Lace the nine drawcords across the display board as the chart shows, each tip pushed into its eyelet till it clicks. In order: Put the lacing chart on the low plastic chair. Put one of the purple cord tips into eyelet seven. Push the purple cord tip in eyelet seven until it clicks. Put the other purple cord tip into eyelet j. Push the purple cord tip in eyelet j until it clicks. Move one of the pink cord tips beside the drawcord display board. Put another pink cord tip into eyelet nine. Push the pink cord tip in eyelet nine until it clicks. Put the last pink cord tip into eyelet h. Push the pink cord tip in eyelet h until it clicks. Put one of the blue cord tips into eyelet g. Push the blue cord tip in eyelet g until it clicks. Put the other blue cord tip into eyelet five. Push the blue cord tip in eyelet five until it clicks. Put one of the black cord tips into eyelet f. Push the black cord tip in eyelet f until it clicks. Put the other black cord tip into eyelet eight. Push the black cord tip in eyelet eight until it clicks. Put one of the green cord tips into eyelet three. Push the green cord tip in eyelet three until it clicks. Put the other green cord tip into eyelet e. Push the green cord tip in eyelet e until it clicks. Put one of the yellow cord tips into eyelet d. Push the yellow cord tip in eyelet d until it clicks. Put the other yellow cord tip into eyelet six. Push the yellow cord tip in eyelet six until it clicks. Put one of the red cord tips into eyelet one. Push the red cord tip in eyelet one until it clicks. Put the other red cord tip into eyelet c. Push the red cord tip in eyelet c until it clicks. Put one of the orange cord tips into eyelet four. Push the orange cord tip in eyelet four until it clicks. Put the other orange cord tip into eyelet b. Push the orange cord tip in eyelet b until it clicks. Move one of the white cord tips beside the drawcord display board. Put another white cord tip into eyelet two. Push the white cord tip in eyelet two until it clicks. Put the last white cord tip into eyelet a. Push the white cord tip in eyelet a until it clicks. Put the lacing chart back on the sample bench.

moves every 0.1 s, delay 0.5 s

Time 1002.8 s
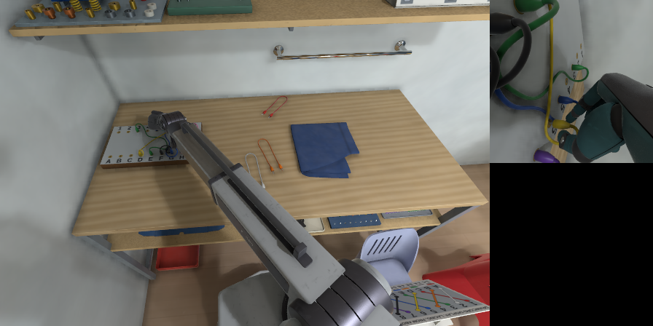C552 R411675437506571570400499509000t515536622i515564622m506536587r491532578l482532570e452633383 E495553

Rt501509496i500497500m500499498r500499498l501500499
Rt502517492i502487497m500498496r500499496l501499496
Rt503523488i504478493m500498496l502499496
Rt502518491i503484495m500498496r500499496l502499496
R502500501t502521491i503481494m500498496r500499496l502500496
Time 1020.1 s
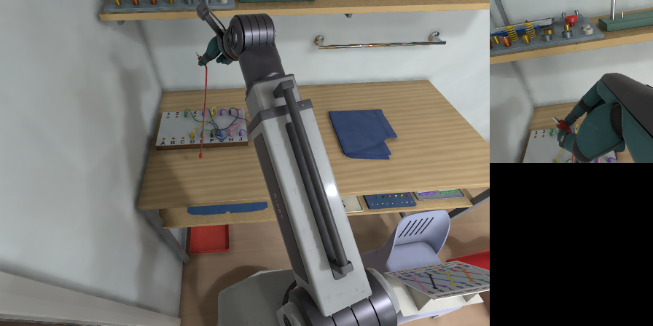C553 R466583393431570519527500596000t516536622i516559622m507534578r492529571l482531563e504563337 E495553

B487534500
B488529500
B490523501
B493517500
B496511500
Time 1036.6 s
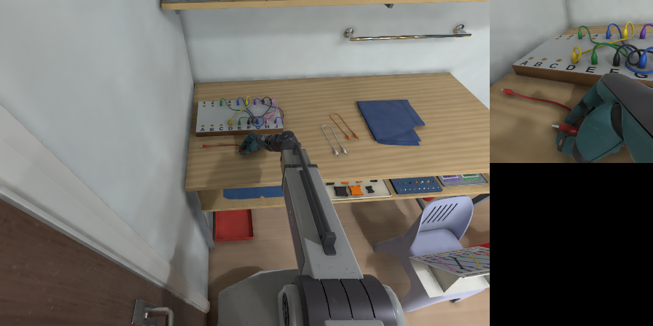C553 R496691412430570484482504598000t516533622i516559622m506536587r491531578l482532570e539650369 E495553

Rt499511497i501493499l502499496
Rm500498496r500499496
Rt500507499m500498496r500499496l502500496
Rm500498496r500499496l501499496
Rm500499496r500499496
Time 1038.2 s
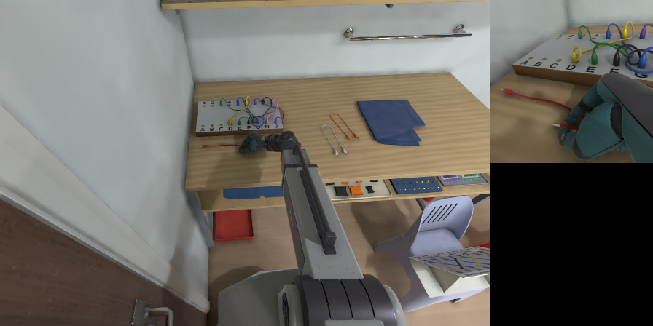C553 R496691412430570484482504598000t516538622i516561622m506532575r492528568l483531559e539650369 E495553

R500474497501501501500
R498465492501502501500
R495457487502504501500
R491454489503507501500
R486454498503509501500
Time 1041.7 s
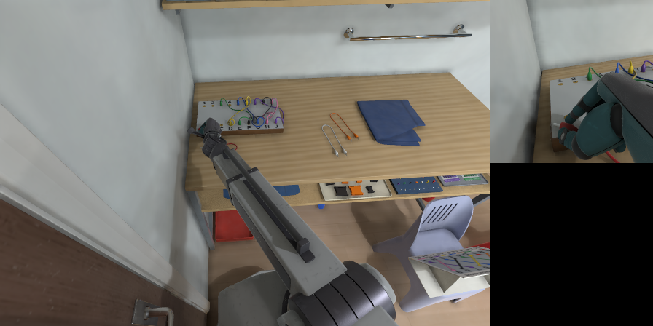C553 R452680432441568543542481589000t516539622i516561622m507533577r492530570l483530562e484647364 E495553

hold
R502505503
R503509504500501500500
R502509504
R501507502
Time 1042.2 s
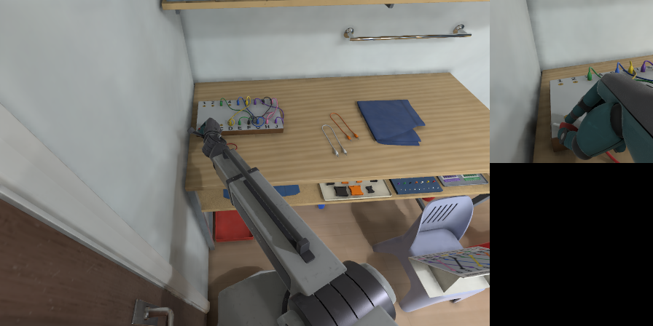C553 R452680432441568543542481589000t516539622i516561622m507533577r492530570l483530562e484647364 E495553

R501505502
R501505502
R501505501
Rt498504498i501496499m500501501r499500500l500501502
Rt497504498
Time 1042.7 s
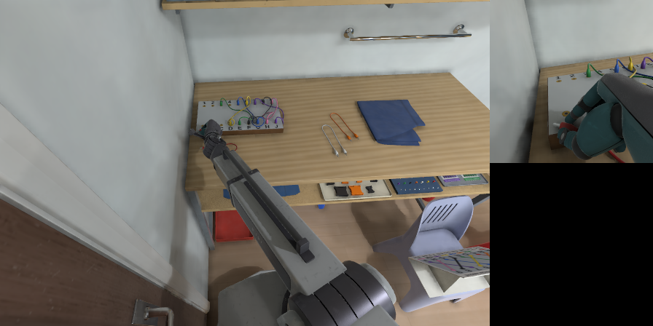C553 R452684433441568544543481588000t517539622i516561622m507533577r492530570l483530562e484650365 E495553

Rm500501502
R501502501499500500500t497504499
hold
hold
R500502501
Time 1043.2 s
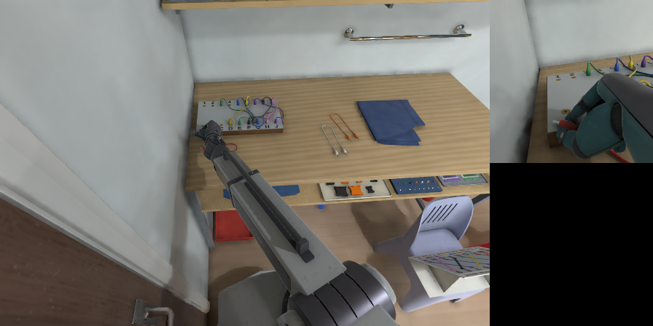C553 R452683432442568545544481588000t518539622i516563622m507534578r492530571l482531563e483650364 E495553

hold
hold
hold
hold
hold
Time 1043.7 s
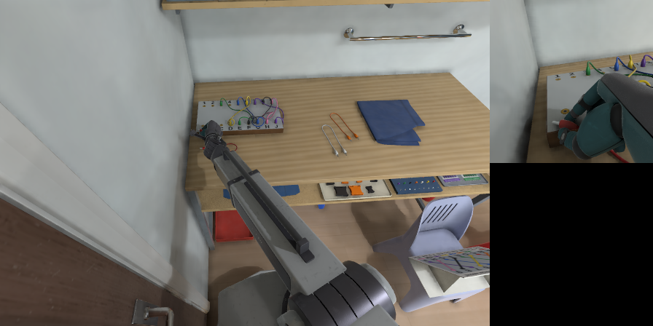C553 R452683433442568544544481588000t515539622i516563622m506534579r491530571l482531563e483650364 E495553

hold
hold
Rt501504498i500496499r501500500l501500502
hold
hold
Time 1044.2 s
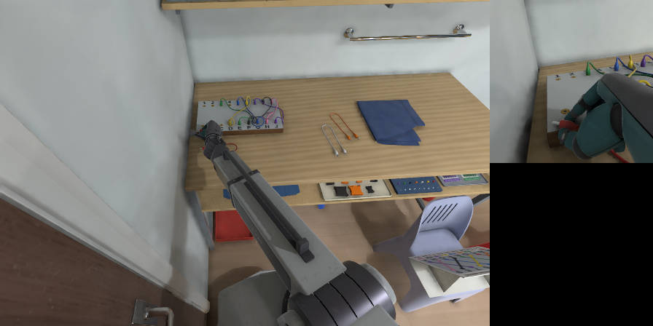C553 R452683432442568544544481588000t515539622i516563622m506534579r491530571l482531563e483650364 E495553

R500501501
R500500501t501508498i500491499r499500499l501501500
R500498501t502512496i502486497m500499497r499499496l501500498
R501496501i502486497m500499496l501500497
R501491501t501508497i501490498m500499496r500499496l501500496
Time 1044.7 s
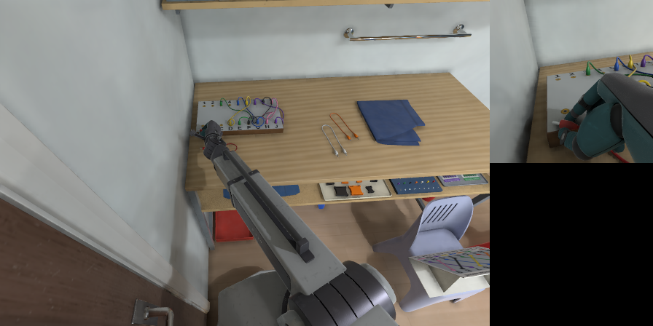C553 R452683433442568544544481588000t516539621i516563622m506534579r492530572l483531564e483650364 E495553

R501485501t501507497i500496499m500499496r500500496
R503479500499498498500m500500498l501500499
R505476498497496496500m501500500r500500499l501500501
R506477497496493494500t501506498i501494499m500500502l501500502
R507482497496490493500i501493498
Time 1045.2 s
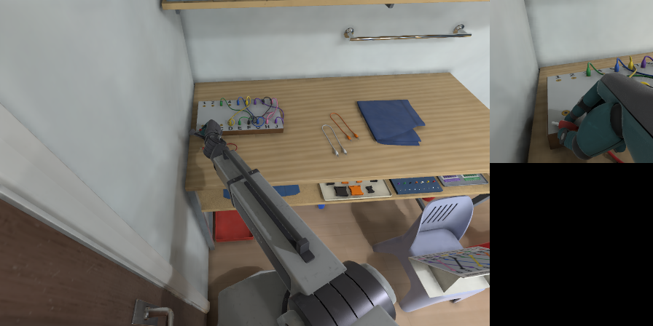C553 R452683434441568543543481588000t516538622i516561622m507533576r492529569l483531561e484649366 E495553

R508487497496489491500i501493499m500500501
R507490497496488490500
R506493499496488490500r499500500
R505494501496488490500
R504495503497488490500
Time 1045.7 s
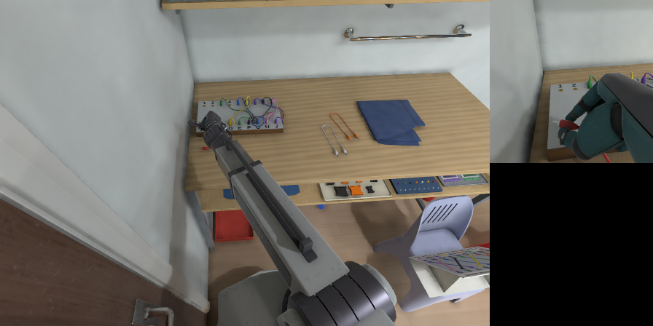C553 R455672432444575534533483593000t516539622i516562622m507533576r492529568l483531561e488637367 E495553

R503496504498488490500
R502496506498488490500
R502496508498488489500
R501498508499488489500
R500498508500488489500
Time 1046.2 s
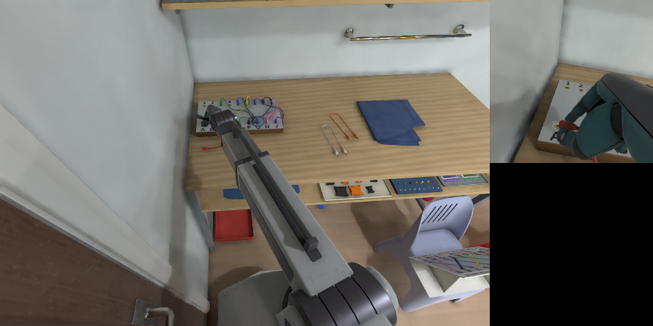C553 R457668431454587516508486599000t517539622i516562622m507533576r492529569l483531561e492628372 E495553

R500497509501488489500
R500498510501488490500
R500499510501488490500
R500498510502488489500
R499498511503488489500
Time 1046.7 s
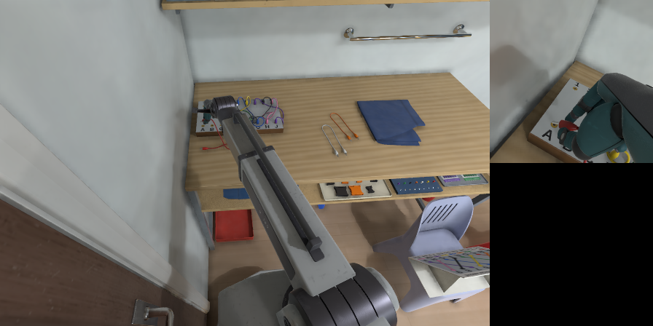C553 R458667434470595505482489598000t517539622i516562622m507533576r492529569l483531561e491622381 E495553

R499499511503488490500
R499499511503488490500
R499499511504487490500
R498499511505487490500
R498499512506487490500t500508497
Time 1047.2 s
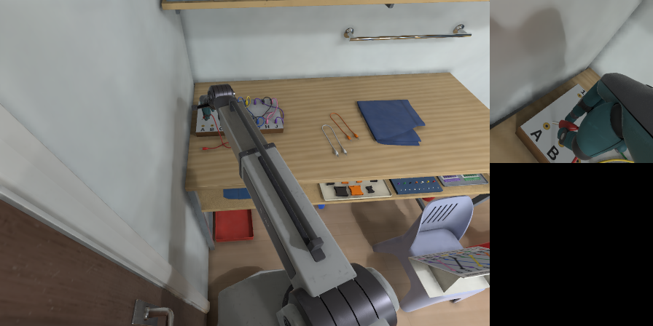C553 R458666439490599504458492590000t517539622i516562622m507533576r492529569l483531561e488618390 E495553

R498499512506487491500t500509496i501492498m500500499r500500498l501500500
R498499512506487491500t500510496i501491498m500500497r500500497l501500499
R498499513507487491500t501511496i502489498m500499496r500500496l501500498
R498499514508487492500t501511496i502488497m500499496r500500496l501500498
R498499515508487492500t501512495r500500496l501500498
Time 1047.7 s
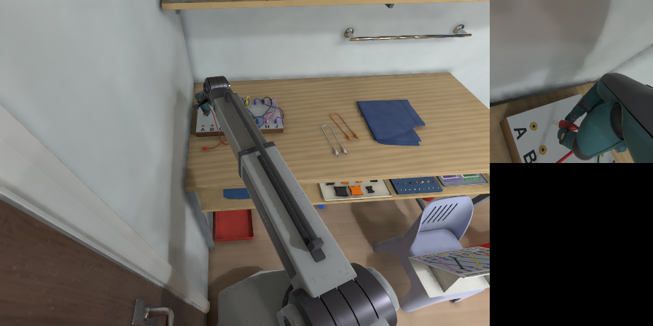C553 R458666445508599512436495577000t517539622i516562622m507533576r492529569l483531561e484616397 E495553

R498499515509486492500t501513495m500500498
R497499516509486493500
R497499518509486494500
R496499521510486494500
R495500523510487494500
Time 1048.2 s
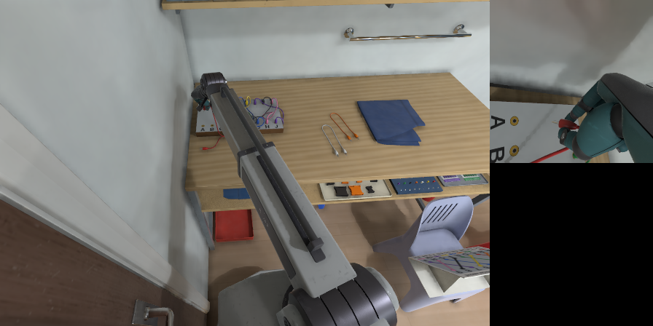C553 R456665454519593531417499555000t516539622i516561622m507532571r492529565l483530558e482617403 E495553

R495500526510487495500
R494502527510486496500
R495509526510486497500
R495516524509488497500
R497522516507492498500
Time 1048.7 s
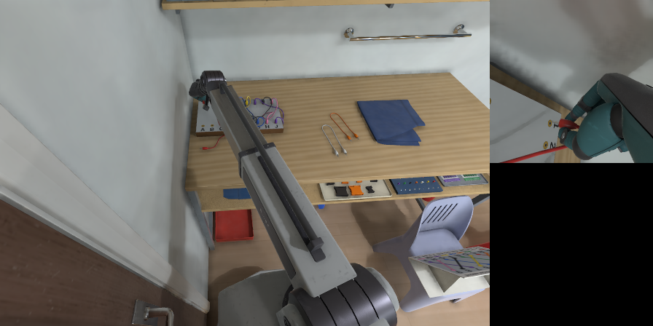C553 R454665464520584550406502534000t516540622i516561622m507532571r492529564l483530557e480619410 E495553

R499524508504496499500
R500520503t500510496i501490497m500500499
R501512501t500506498i501494499m499500500
R501506499t500505499i501495499m500500502r499501500l501501502
Rm500500504r499501502l501501503
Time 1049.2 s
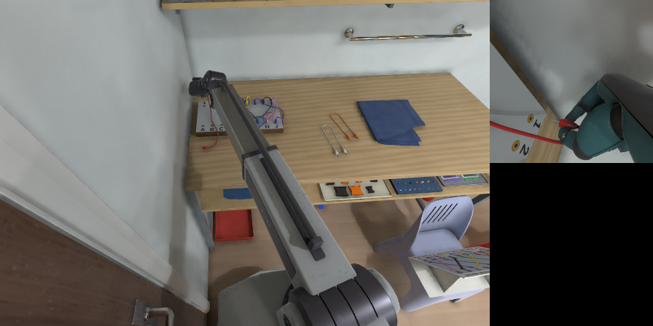C553 R450671478512573567401505512000t516540622i516561622m507532570r492529564l483530557e481628420 E495553

Rm500501505l501501504
Rt500507497r500500502
hold
hold
hold
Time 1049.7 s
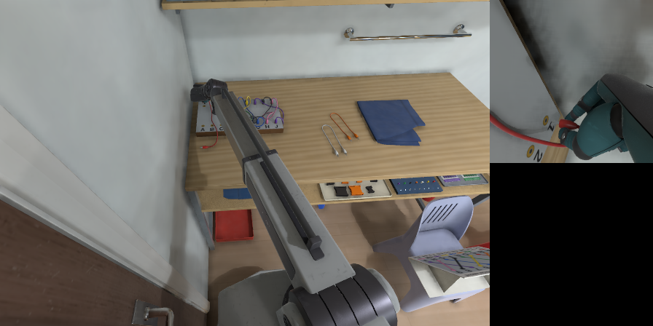C553 R450677478511573568401505511000t515539622i516561622m507532572r492529565l483531558e481634421 E495553

hold
hold
hold
hold
Rt502507498m500500501l501500502
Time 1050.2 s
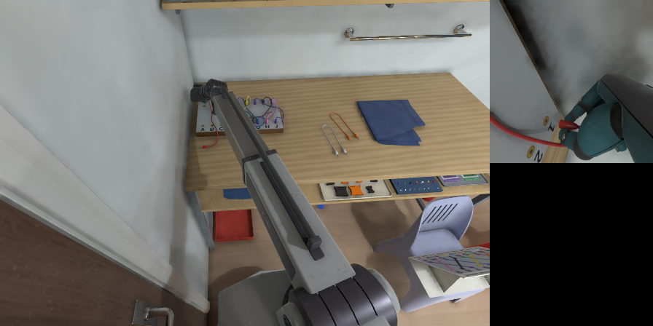C553 R450677478511573568401505511000t515539622i516561622m507533575r492529568l483531561e481634421 E495553

hold
hold
hold
R502500501500500504500
R503502501500500507500
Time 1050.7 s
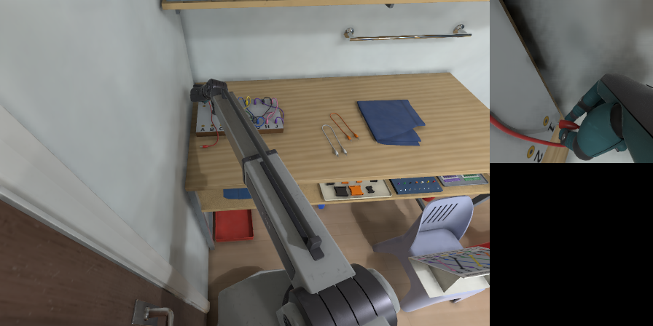C553 R450677478511573568401505511000t515539622i516561622m507533575r492529568l483531561e481634421 E495553

R504504500500500505500
R502506500
R501505501500499501500
R501503501
R501502500
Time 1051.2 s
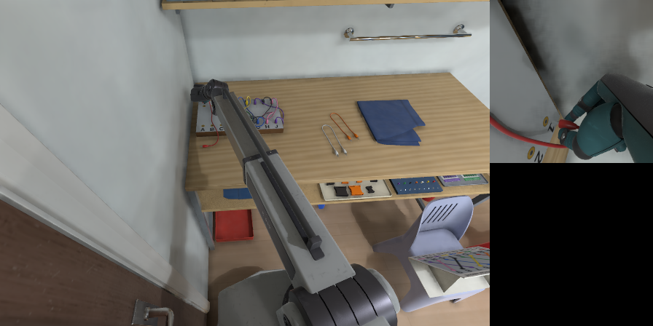C553 R450678478508573568401500511000t516539622i516561622m507533576r492529569l483531561e483635421 E495553

R501502500
hold
hold
hold
hold
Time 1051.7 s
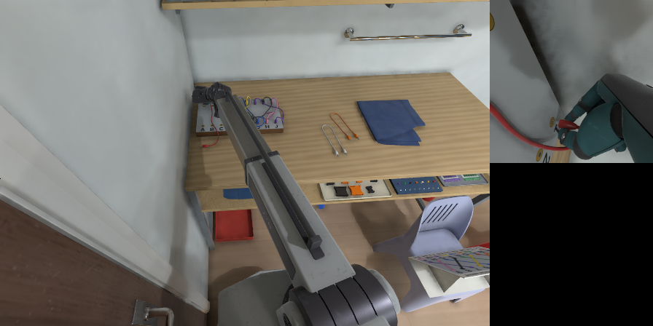C553 R450680478506573568401498510000t516539622i516561622m507533576r492529569l483531561e484638421 E495553

hold
hold
R501500500
hold
hold
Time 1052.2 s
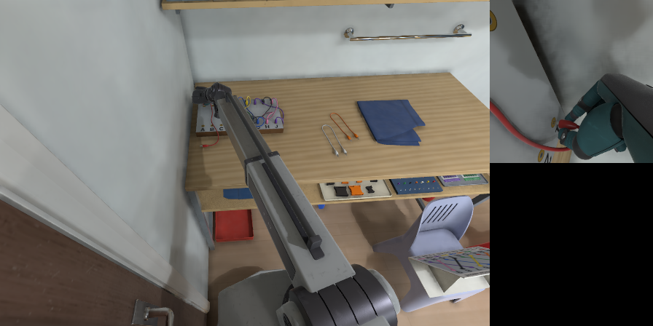C553 R450681478506573568401498510000t516539622i516561622m507533576r492529569l483531561e484638421 E495553

hold
hold
hold
R502501500t502510496i501493498m500500499l501500500
R502502500t502511495i501492498m500499497r499500496l501500498
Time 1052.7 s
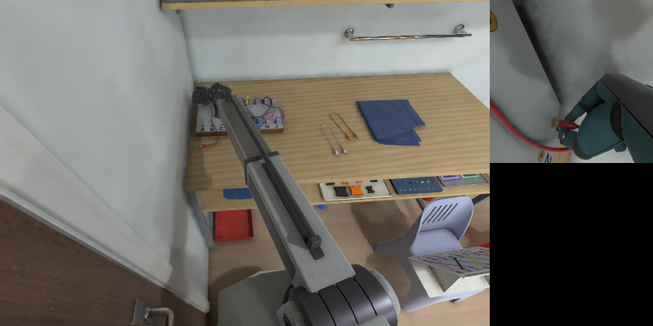C553 R450681478506573568401498510000t516539622i516561622m507533576r492529569l483531561e484638421 E495553

Ri501491498m500499496l500500497
R501502501t502512495i501488497m500499496
R501503501t502513495i502485496m500500497r500500496
Rt503515494i503483495l501500499
R502503500t503517493i503481495
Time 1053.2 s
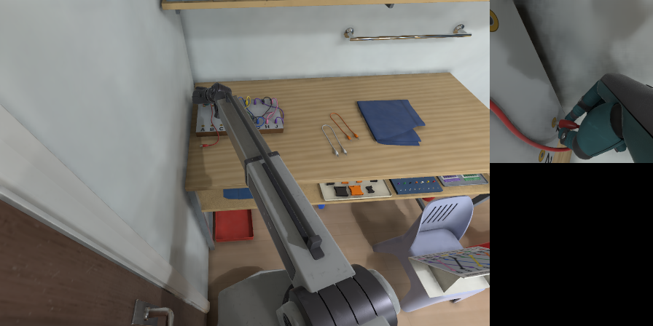C553 R450681478506573568401498510000t516540621i516562622m507533575r492529568l483531561e484638421 E495553

Rt504519491i504480493m500500499
Rt504520491i504478493
R501502501
Rt504519491
hold
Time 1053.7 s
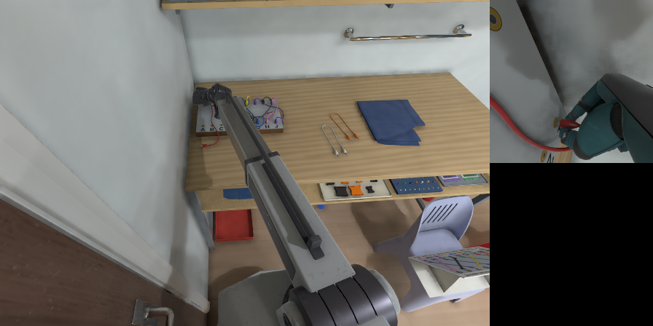C553 R450682478505573568401498510000t515541621i516562622m507533571r492529564l482531557e484639421 E495553

hold
hold
hold
hold
hold
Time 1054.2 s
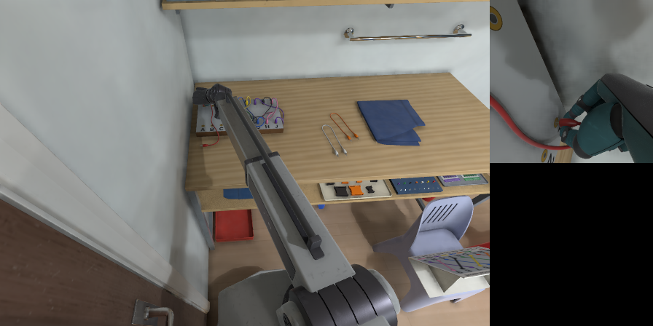C553 R450682479505573568401498510000t515542621i519562623m507533570r492529564l483531557e484639421 E495553

Rt505518491
hold
hold
hold
R501502499
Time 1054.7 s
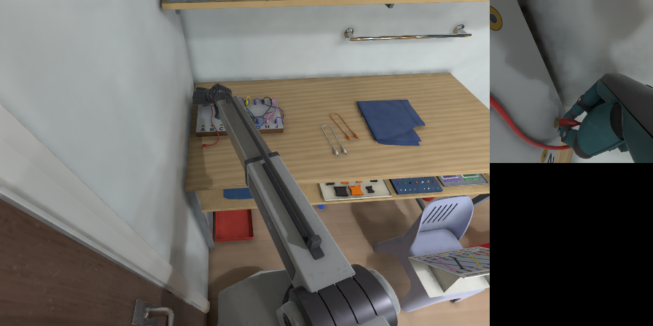C553 R450682479505573568401498510000t515542621i519562623m507533570r492529564l483531557e484639421 E495553

R501503499
R502503500
R503503501t506518491
R502504501
hold
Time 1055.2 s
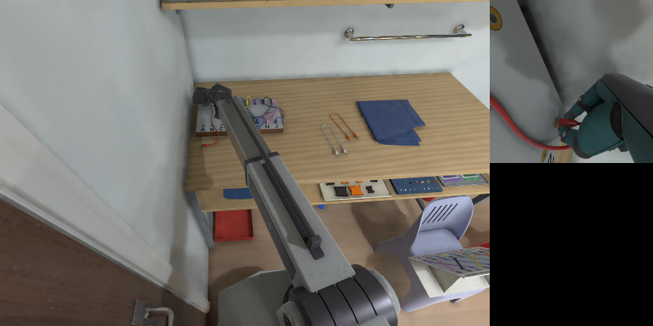C553 R450682478505573568401498510000t516542621i519562623m507533570r492529564l483531557e484639421 E495553

hold
R501500499t506521489i501474490
R501498499t505517492i501477492
R501498500t501506498i499493499r500500499
Rt499500500i499501500r500500501l500500501
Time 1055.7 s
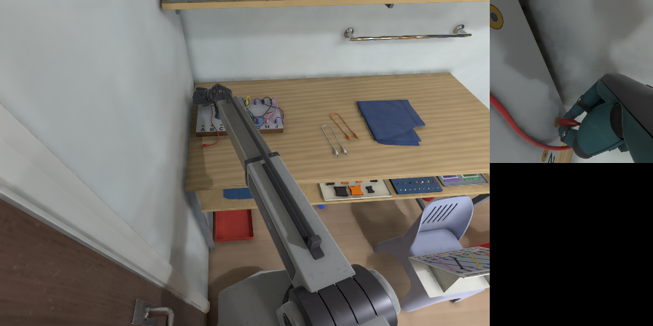C553 R451682479505573568401498510000t516542621i519562623m507533570r492529564l483531557e484639421 E495553

Rt499500499r499500500l499500500
Rt499500499i500501500r499500500l500500499
Rt500500499i501501500r500500499l501500500
Rt500498500i500503501l501500500
Rt500497500i500504501
